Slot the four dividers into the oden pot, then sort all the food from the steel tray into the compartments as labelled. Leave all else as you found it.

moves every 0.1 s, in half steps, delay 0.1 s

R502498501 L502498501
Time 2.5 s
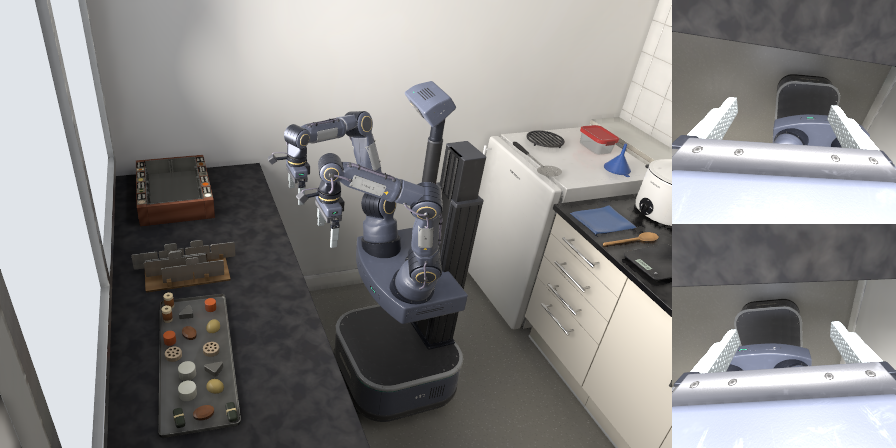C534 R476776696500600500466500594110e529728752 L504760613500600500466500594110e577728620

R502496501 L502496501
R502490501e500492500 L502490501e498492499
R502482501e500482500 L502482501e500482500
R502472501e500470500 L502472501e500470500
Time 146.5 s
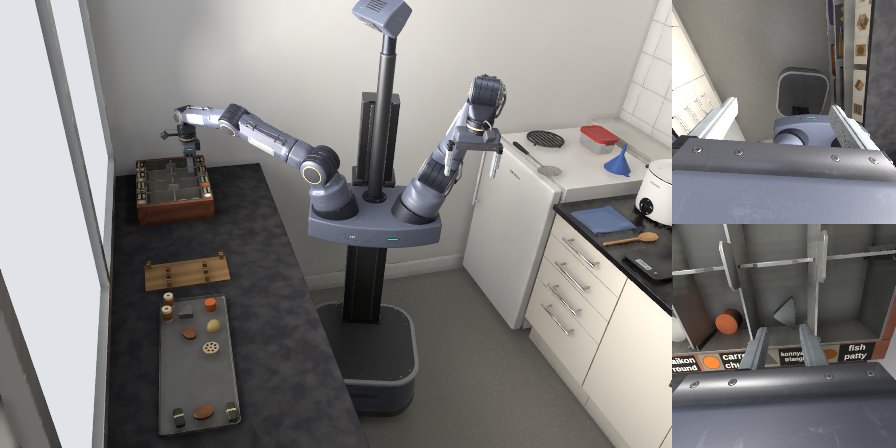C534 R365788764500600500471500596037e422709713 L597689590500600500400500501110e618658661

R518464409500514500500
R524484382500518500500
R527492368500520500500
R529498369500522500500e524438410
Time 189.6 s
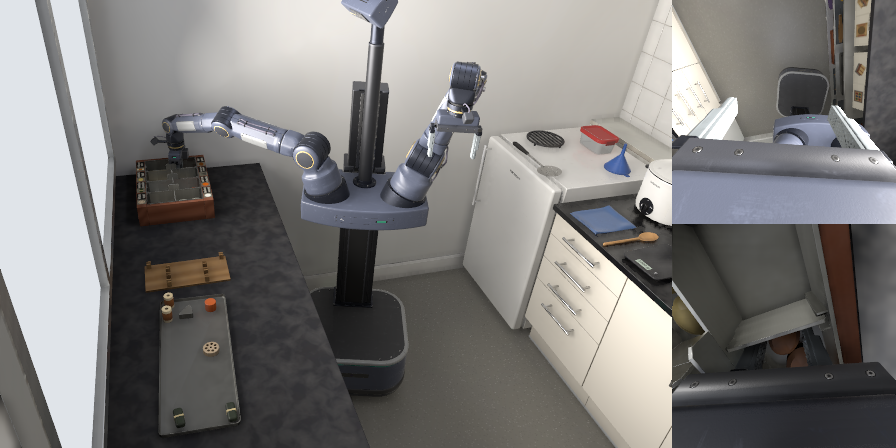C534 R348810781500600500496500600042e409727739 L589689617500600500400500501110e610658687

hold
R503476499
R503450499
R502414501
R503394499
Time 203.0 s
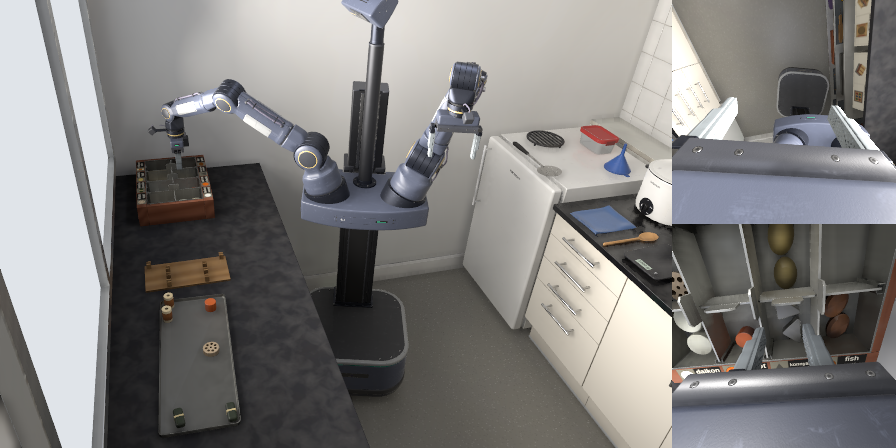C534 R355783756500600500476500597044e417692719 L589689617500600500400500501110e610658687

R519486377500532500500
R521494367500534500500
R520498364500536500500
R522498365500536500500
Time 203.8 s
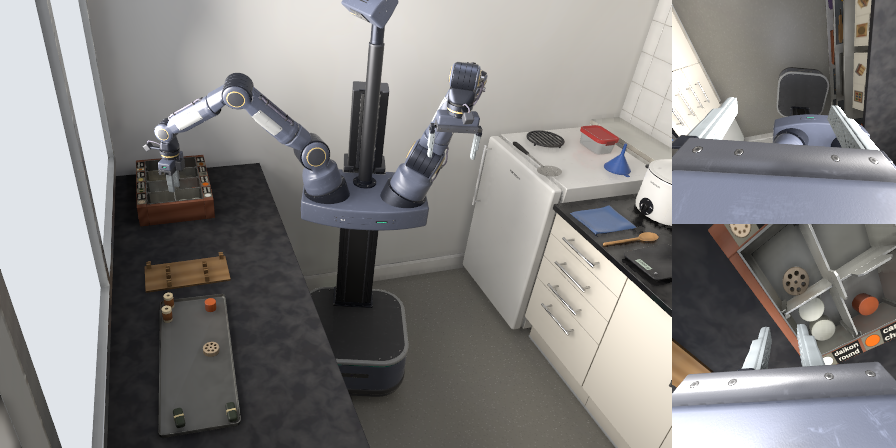C534 R364781701500600500525500597031e429679694 L589689617500600500400500501110e610658687

R521510362500538500500 L503500502
R522514365498536499500
R520516369500536500500
R522518365500536500500
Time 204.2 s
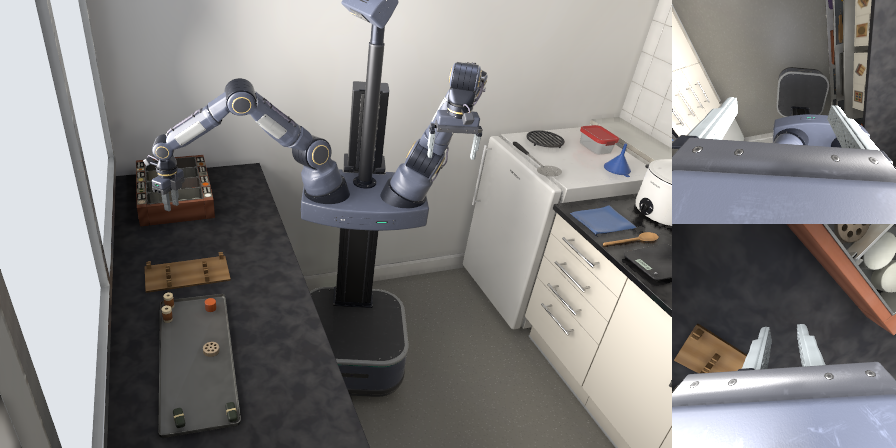C534 R368784672500600500550499587031e432681682 L589689616500600500400500501110e610658687

R522518365499536502500
R522518370497536501500
R519518370497536501500
R521520367500536500500
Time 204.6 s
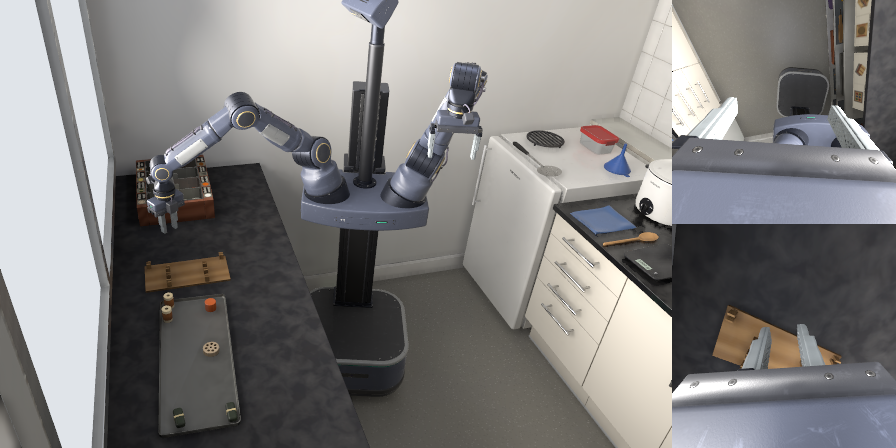C534 R373789644500600500570500571031e435688667 L589689616500600500400500501110e610658687

R521520367500536500500
R521520367499536502500
R520518373499536502500
R520518385497532501500
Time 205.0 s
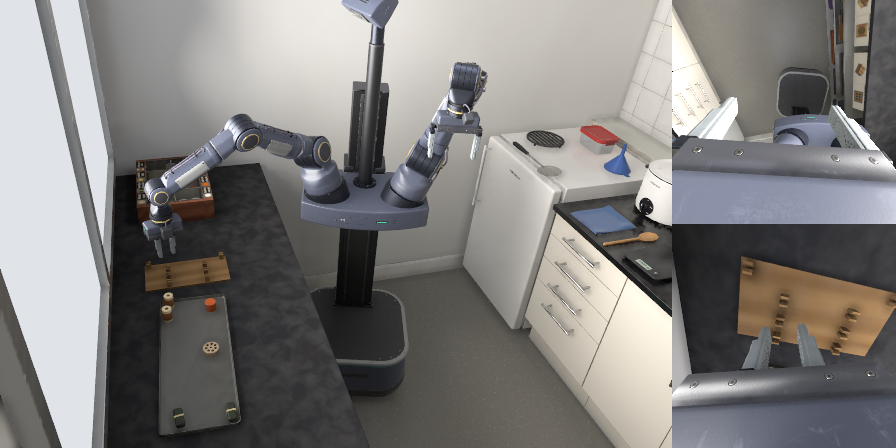C534 R377793616500600501586500551031e438700653 L589689616500600500400500501110e610658687

R514514411497524501500
R511508440498516499500
R504502472500510500500
R502500492
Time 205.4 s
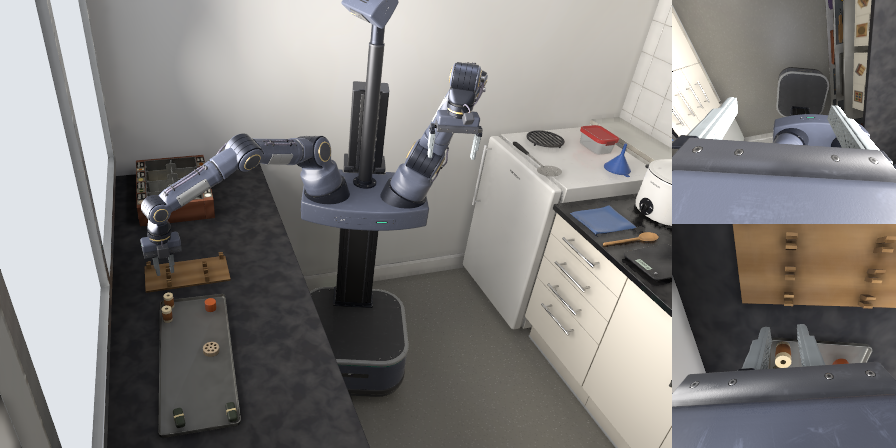C534 R379796602500600500592500539031e438710647 L589689616500600500400500501110e610658687

hold
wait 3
R500496504
hold
hold
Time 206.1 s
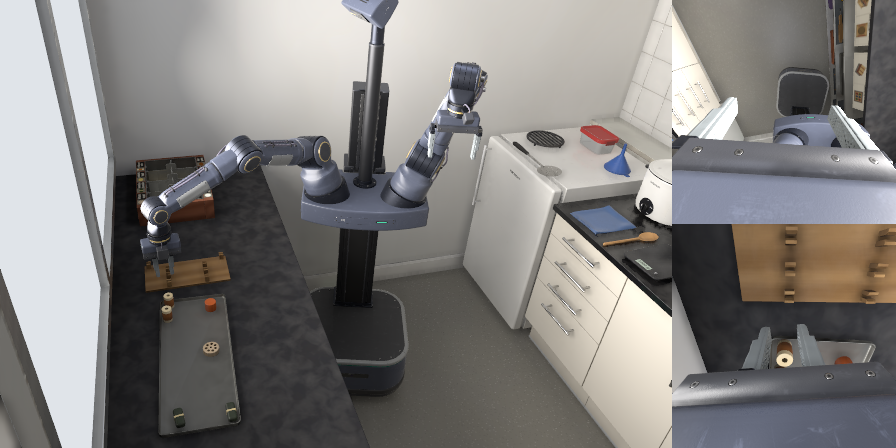C534 R379796602500600500592500539031e438710647 L589689616500600500400500501110e610658687

hold
hold
B504501500
B511504500
B520507500
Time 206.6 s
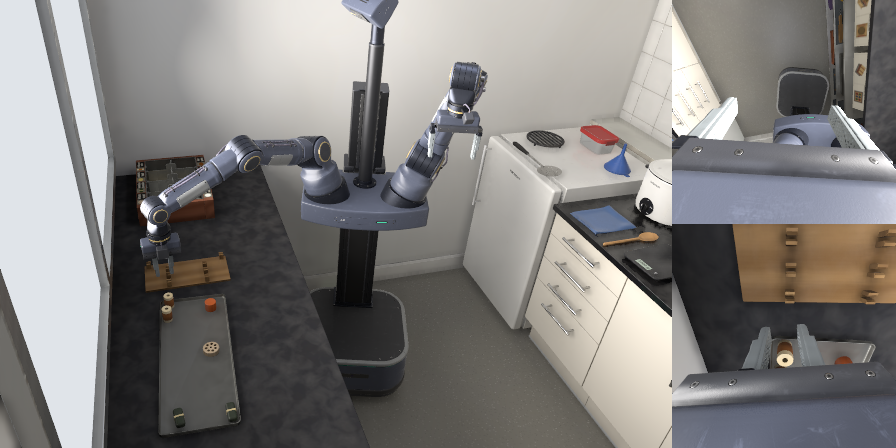C534 R379795601500600500592500539031e438710645 L589689615500600500400500501110e610658685

B529509500
B537511500
B543514500
B550517500
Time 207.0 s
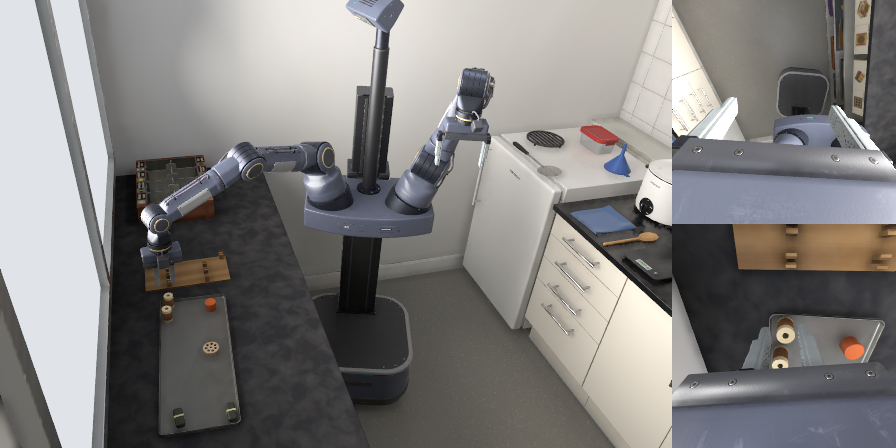C534 R384796586500600500592500539031e443711631 L594689600500600500400500501110e615658671

B555518500
B559519500
B564521500
B567521500
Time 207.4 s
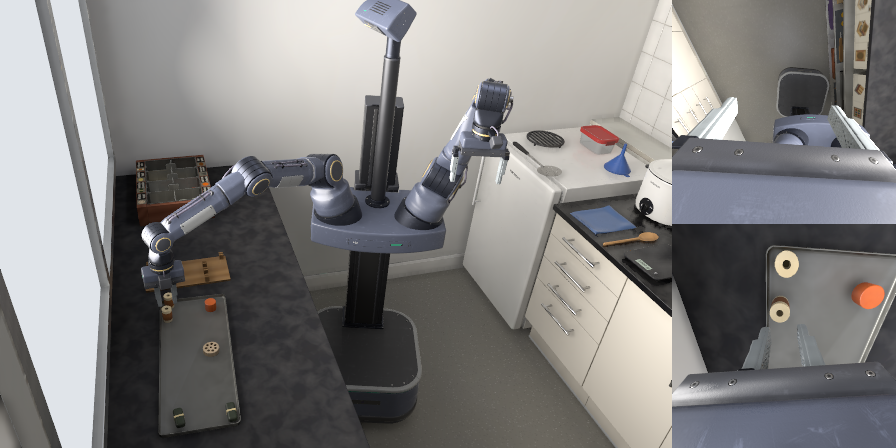C534 R392796562500600500592500539031e450711607 L602690576500600500400500501110e622658646

B570522500
B571523500
B571523500
B569522500
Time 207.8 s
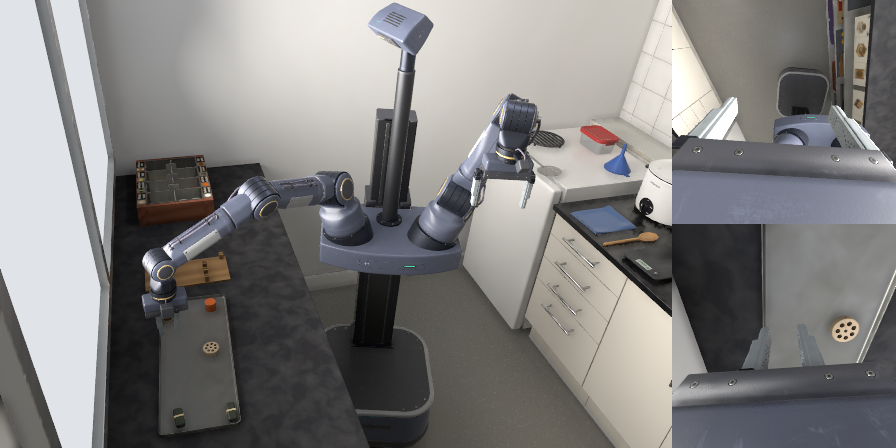C534 R401796533500600500592500539031e459710578 L611690546500600500400500501110e631658618

B568522500
B563521499
B559519500
B555518500
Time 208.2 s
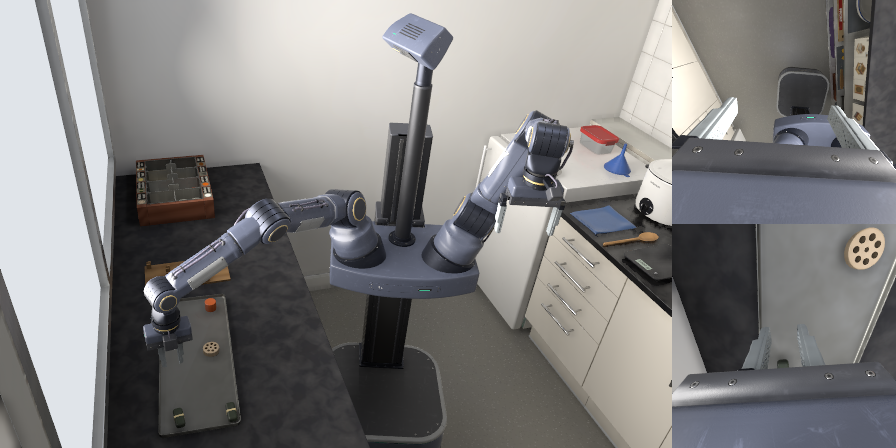C534 R409795506500600500592500539031e468710551 L619689520500600500400500501110e639658591

B549516500
B542514500
B535511500
B527508500
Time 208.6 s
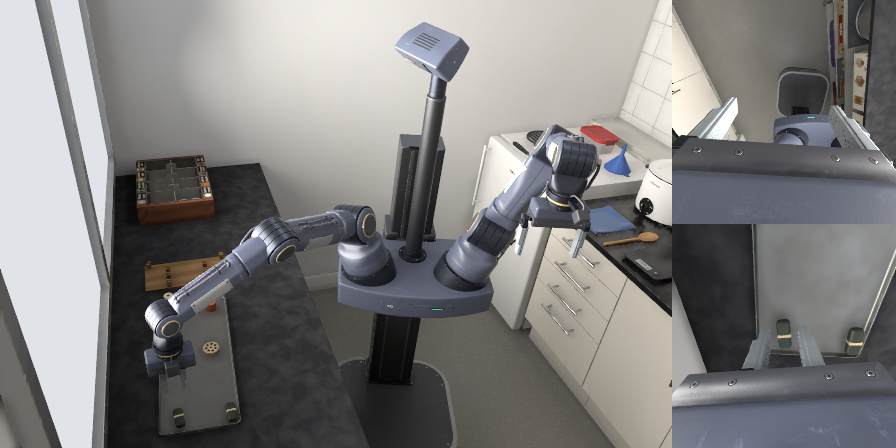C534 R415796488500600500592500539031e473710533 L625690501500600500400500501110e645658573

B519506500
B509503500
hold
hold
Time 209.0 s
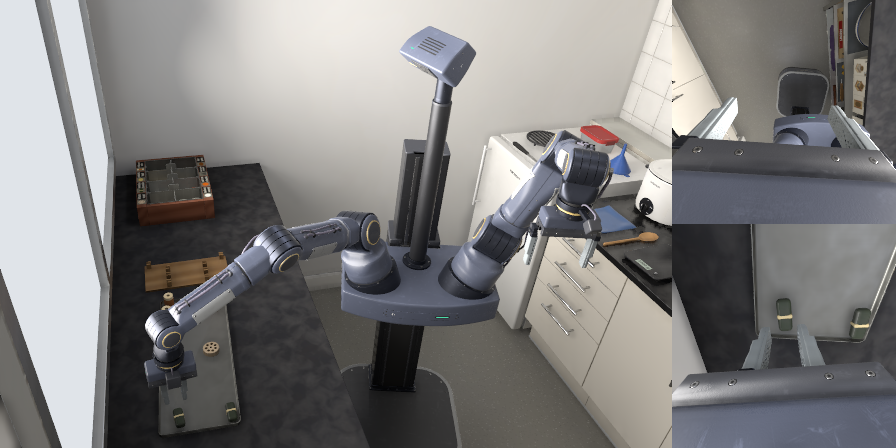C534 R416795483500600500592500539031e475710528 L626689497500600500400500501110e647658568

hold
hold
hold
hold
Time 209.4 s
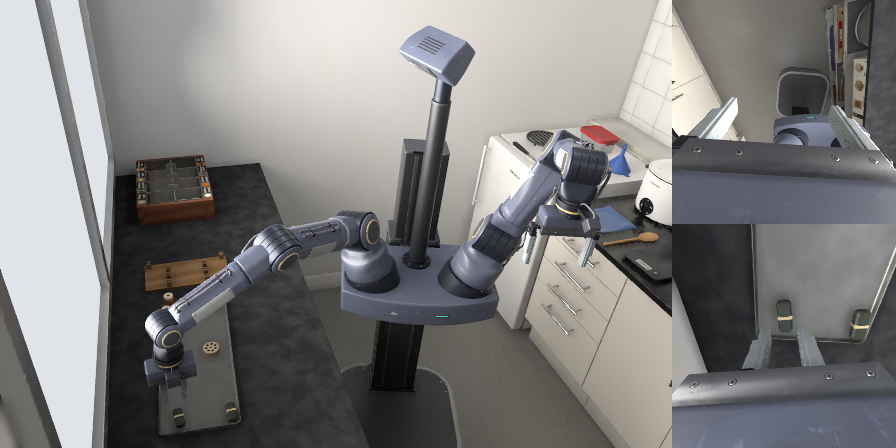C534 R416796483500600500592500539031e475710528 L626689497500600500400500501110e646658567

hold
R502518501
R503542499
R505566499
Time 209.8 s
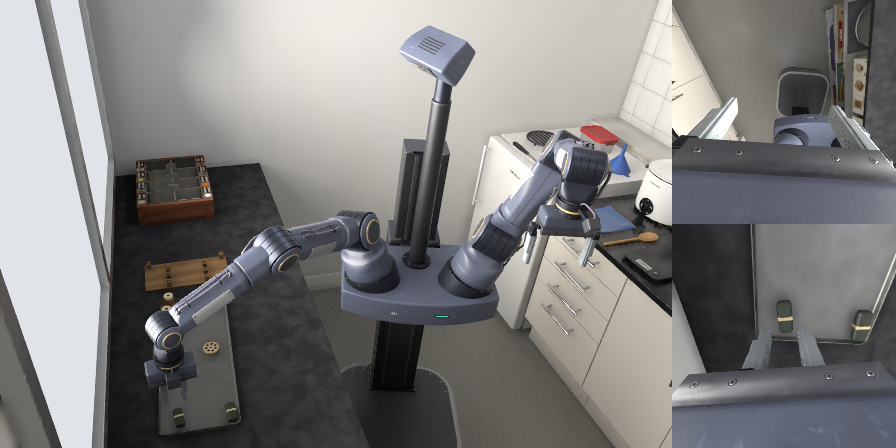C534 R416800483500600500592500539031e474713527 L626689497500600500400500501110e646658567

R505574496
R503564499
R502542501
R503520502
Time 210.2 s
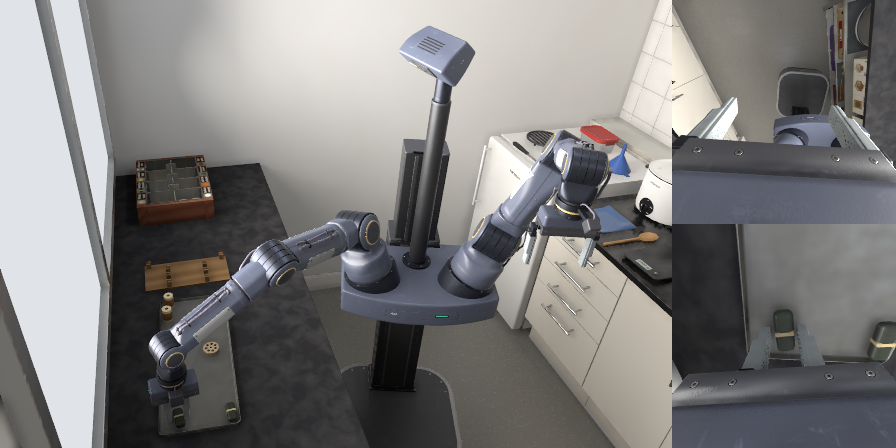C534 R416813482500600501592500539031e473721526 L626689497500600500400500501110e646658567

hold
hold
R502496501500500500497
hold
R501498503
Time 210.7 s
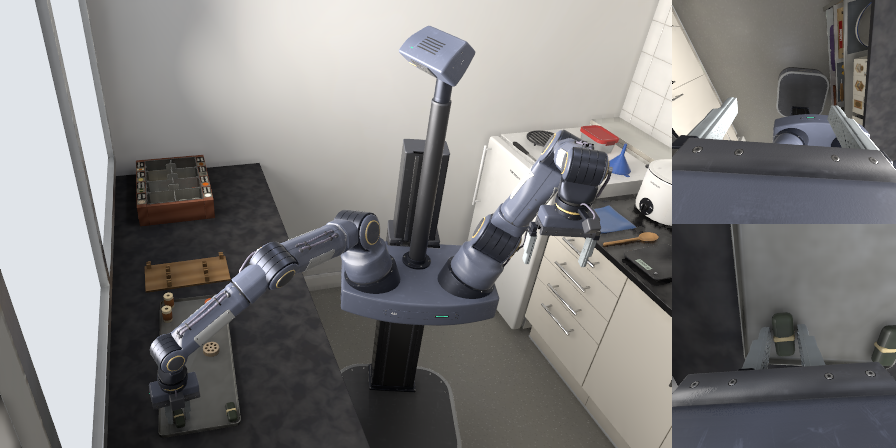C534 R416814482500600500592500539031e473722526 L626689497500600500400500501110e646658567

R501498503500500500497
hold
R502498501500500500497
hold
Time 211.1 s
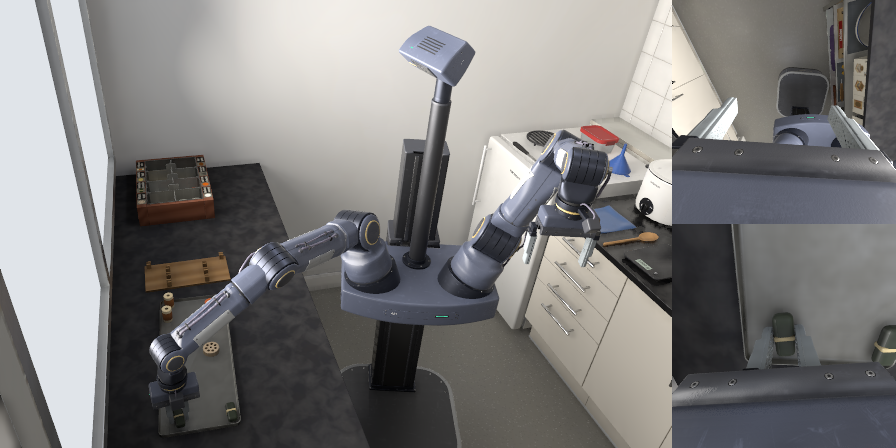C534 R416814482500600501592500539024e473722526 L626689497500600500400500501110e646658567

hold
R503478502
R503454502
R501430503
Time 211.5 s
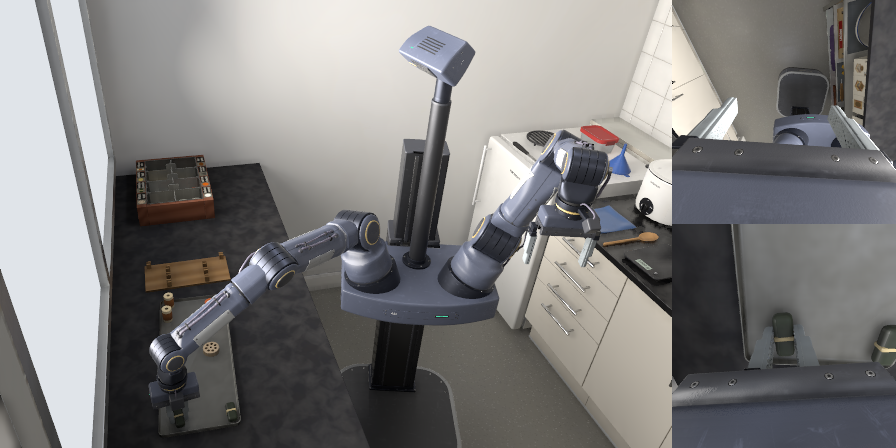C534 R416811482500600501592500539023e473719526 L626689497500600500400500501110e646658567

R499424511
R493436537499504502500
R485458570500510500500
R477474602500516500500
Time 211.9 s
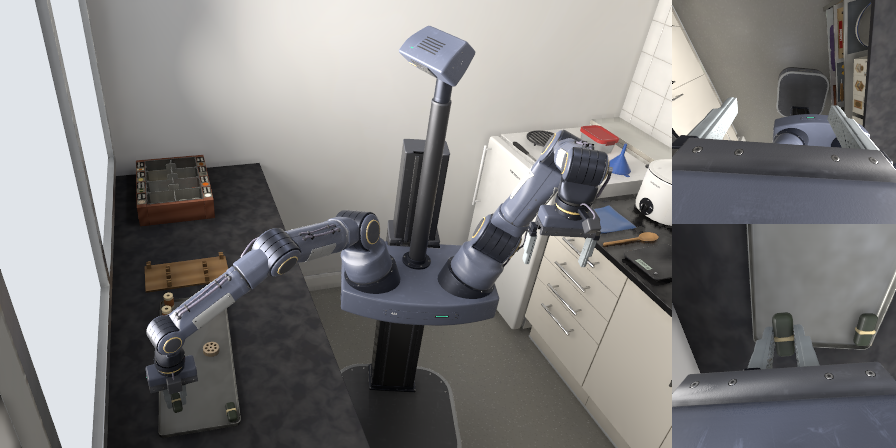C534 R415799487500600500593500537023e474707530 L626689497500600500400500501110e646658567

R472482622500520500500
R471484631500522500500
R471484631500522500500
R470484630500520500500
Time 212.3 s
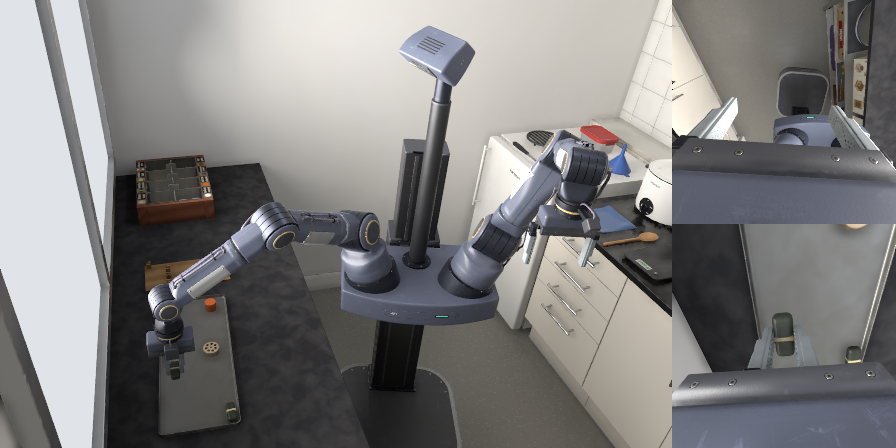C534 R409795511500600500597500523023e471696540 L626689497500600500400500501110e646658567

R469484632500520500500
R470484630500520500500
R470484633502522501500
R471484631502522501500
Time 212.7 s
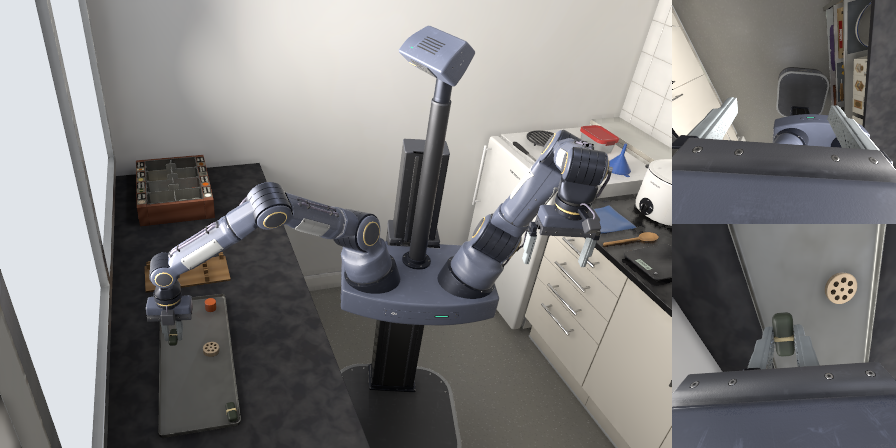C534 R402792538500600500600500509023e467691550 L626689497500600500400500501110e646658567

R470484633500522500500
R470484630500520500500
R470484630500520500500
R470484630500520500500
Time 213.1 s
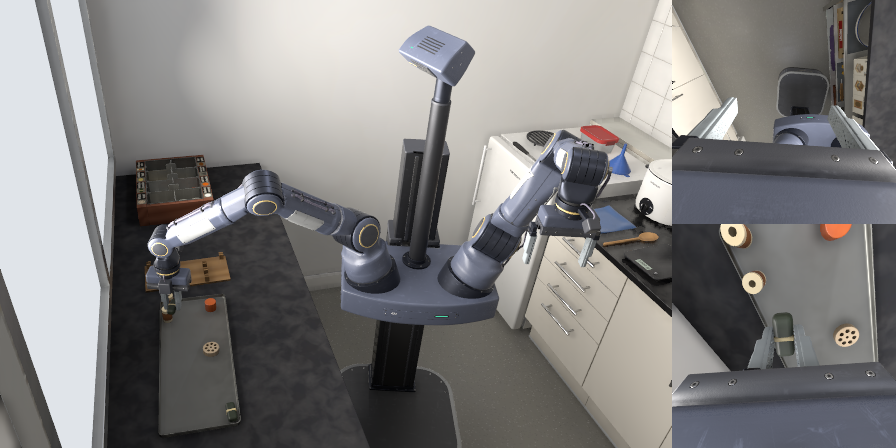C534 R395789565500600500600500494023e461690561 L626689497500600500400500501110e646658567

R471486628500520500500
R469486634502522501500
R470486630500520500500
R471484628500520500500
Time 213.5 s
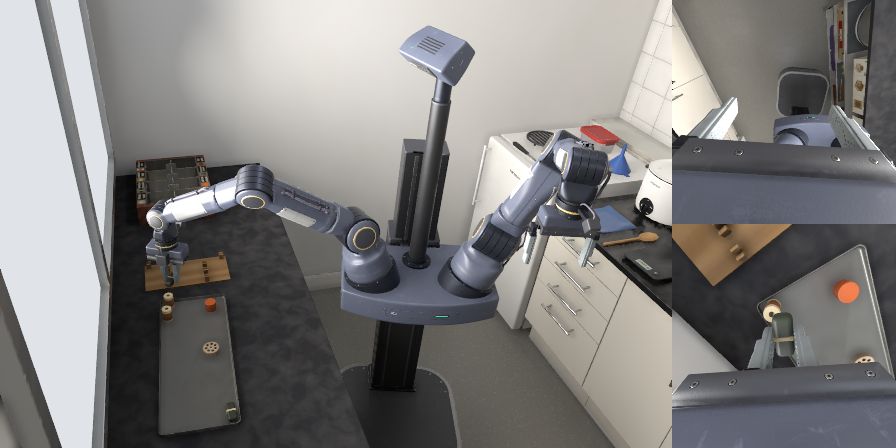C534 R388787592500600500598500478023e454695572 L626689497500600500400500501110e646658567

R471486628500520500500
R471486628500520500500
R470486633502522501500
R473486625501520503500
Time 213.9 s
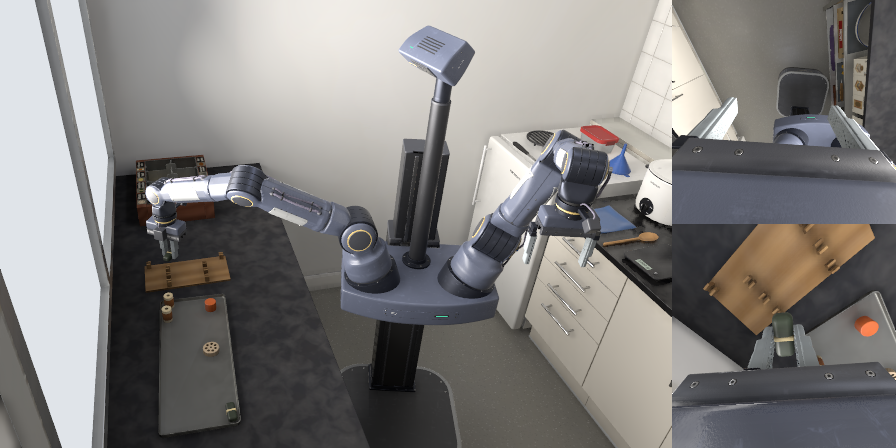C534 R381784618500600500594500465023e447704588 L626689497500600500400500501110e646658567

R474488610499518502500
R482490584500514500500
R489492556500508500500
R492494526
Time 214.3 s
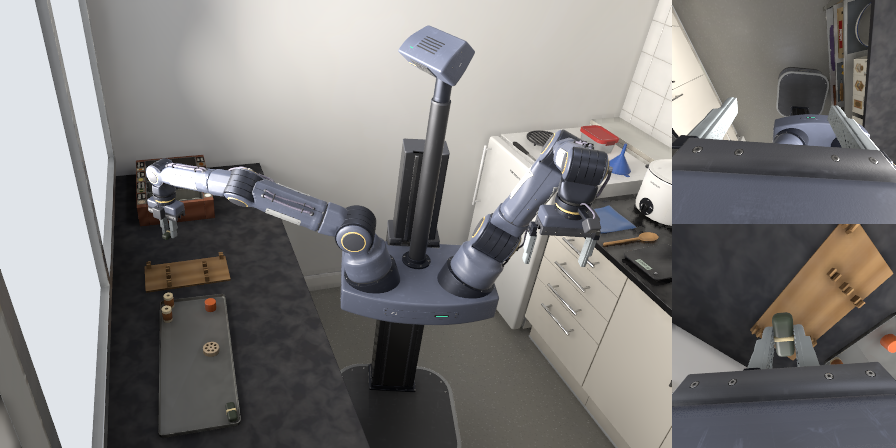C534 R376782639501600500589500454023e444715603 L626689497500600500400500501110e646658567

hold
R500498500
hold
hold
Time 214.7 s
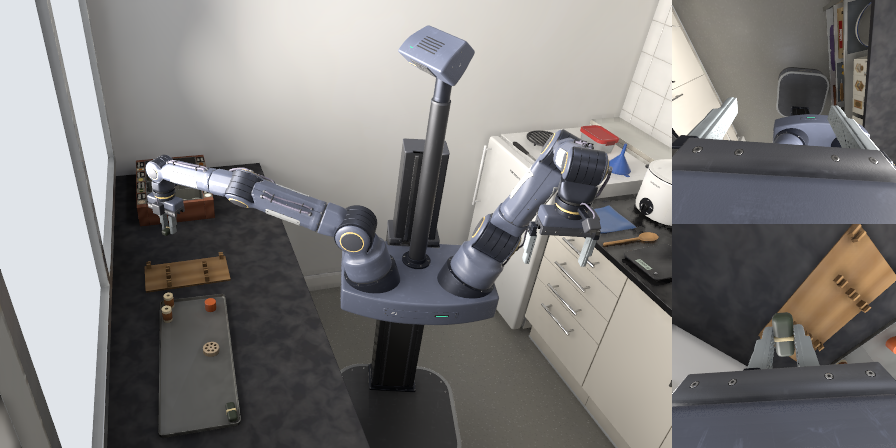C534 R375782641500600500588500453023e444716605 L626689497500600500400500501110e646658567

hold
R503498499
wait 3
B498499500
B491497500
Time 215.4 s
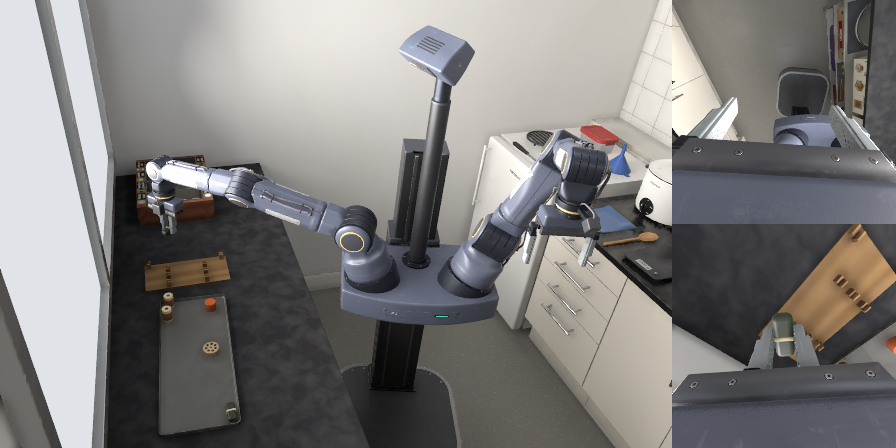C534 R375782641500600500588500453023e444716605 L626689497500600500400500501110e646658567

B482494500
B471491500
B461487500
R501500505 B454485500
